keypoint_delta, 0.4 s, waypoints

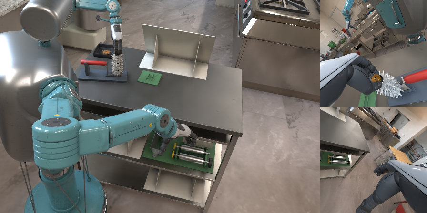R 117 707 601, 0 100 0, 88 0 47, 96, tips 15 -12 123, 21 106 124, 4 106 125. L -170 728 1269, 0 100 0, -37 0 93, 16, tips 16 -31 124, 24 -62 125, 6 -63 125. Base. Camera 904, 6 66 75, 100 -9 0

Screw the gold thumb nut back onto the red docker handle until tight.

R500500500500500500500500500 L501500499526500485475500517t501477491i498511496m500512495 B500500500
